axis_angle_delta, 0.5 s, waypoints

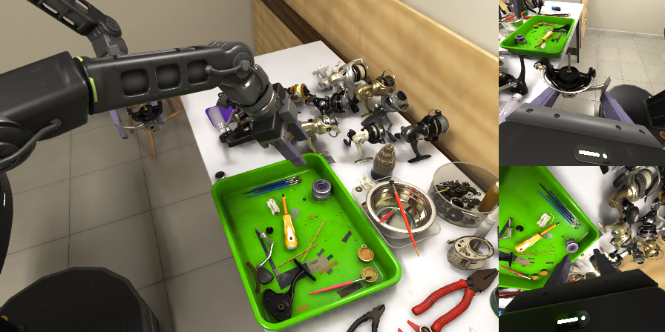R 793 -68 141, 49 -4 -87, 46 86 22, 54. L 483 195 106, 9 -77 -63, -99 1 -15, 87. Camera 554 -554 660, 17 67 -72, 94 -33 -8

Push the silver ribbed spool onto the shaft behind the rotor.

right position: 3.8 -3.1 -6.4; rotation: -0.54 -0.13 0.83 26.6
left position: 0.0 0.0 0.0; rotation: -0.85 -0.31 -0.42 0.1; gripper: 7.8
